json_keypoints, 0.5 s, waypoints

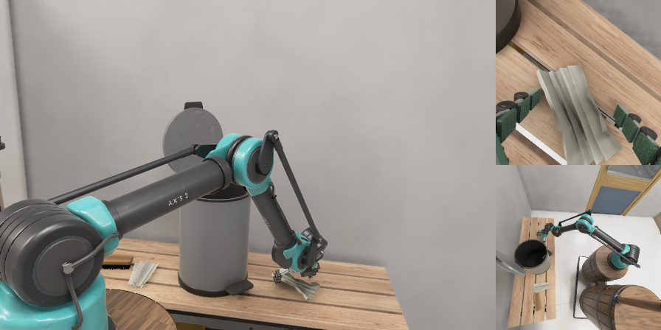R 424 809 28, -28 48 -83, 79 60 9, 116. Camera 662 -452 782, -31 91 -26, 94 34 5
{"arm": {"points": [456.8, 751.6, 127.3, 369.8, 768.4, 21.6, 477.5, 850.5, 33.4]}}

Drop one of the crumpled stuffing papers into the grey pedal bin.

{"arm": {"points": [458.4, 748.4, 120.2, 393.5, 782.9, 17.3, 457.1, 830.8, 24.2]}}
